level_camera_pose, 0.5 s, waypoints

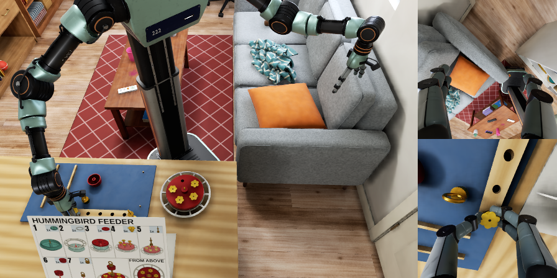R -548 1076 458, 0 100 -1, 31 -1 -95, 10, tips 0 -13 143, 12 12 145, -12 15 145. L 536 835 898, 0 100 0, -79 0 -61, 126, tips 0 75 145, 12 -74 147, -12 -74 147. Base. Camera 1111, -2 80 60, 100 3 0
R363769365500600499531499405010t500500500i500500500m500500500 L634709475500600500421500439126t500500500i500500500m500500500 B500500500

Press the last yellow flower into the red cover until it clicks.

R363766365500600500533500406000t500506499i500497499m500494498
